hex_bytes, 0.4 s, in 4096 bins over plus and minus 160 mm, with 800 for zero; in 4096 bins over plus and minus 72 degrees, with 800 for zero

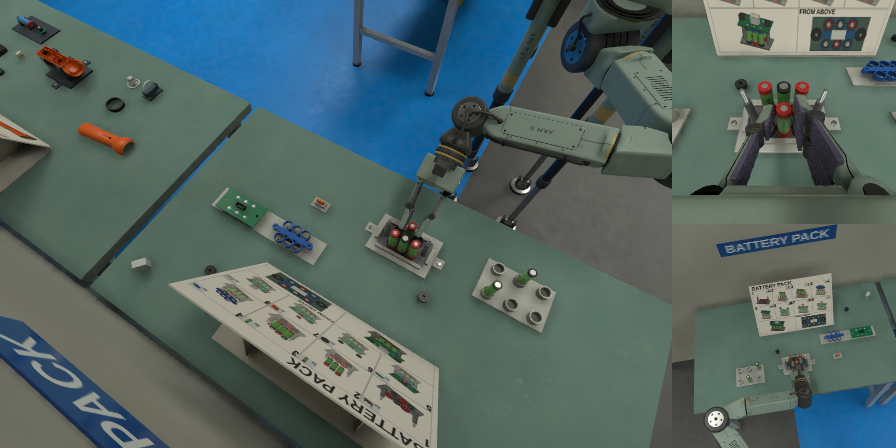R 149 690 336, -44 54 -71, -85 0 53, 25. Base. Camera 757, -2 90 44, 100 3 0

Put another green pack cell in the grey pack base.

8A0800798800800800C49800800800
